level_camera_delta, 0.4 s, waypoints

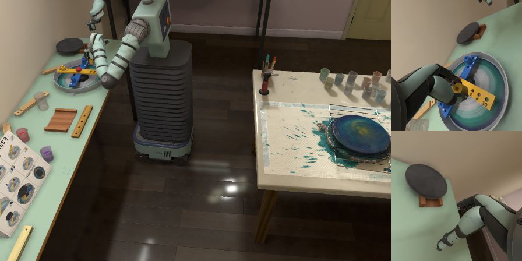R -707 1212 2179, 0 100 -1, -60 0 80, 81, tips 13 -10 103, 18 89 104, 3 90 105. L -659 1226 1855, -1 100 0, 88 0 -47, 19, tips 13 -23 104, 18 -55 105, 3 -55 105. Base. Camera 1376, 0 71 71, 100 0 0

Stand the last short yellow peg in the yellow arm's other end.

R501500499 L501546505501500500486t502484495i500510497m500507497 B500500500
